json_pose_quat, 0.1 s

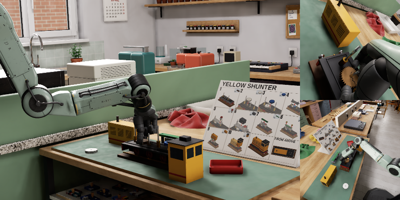R 569 -220 71, 0 0 -100, 90 43 0, 31, tips 22 22 130, 21 91 132, 7 53 90, -13 48 79. Camera -829 -1331 532, 78 60 -17, 60 -80 -4
{"arm": {"position": [0.569, -0.220, 0.071], "rotation": [0.000, 0.533, 0.846, -0.002], "gripper": 0.031, "thumb": [0.022, 0.022, 0.130], "index": [0.021, 0.091, 0.132], "middle": [0.007, 0.053, 0.090], "ring": [-0.013, 0.048, 0.079]}}

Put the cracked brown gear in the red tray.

{"arm": {"position": [0.569, -0.220, 0.068], "gripper": 0.026, "thumb": [0.023, 0.027, 0.128], "index": [0.022, 0.086, 0.130]}}
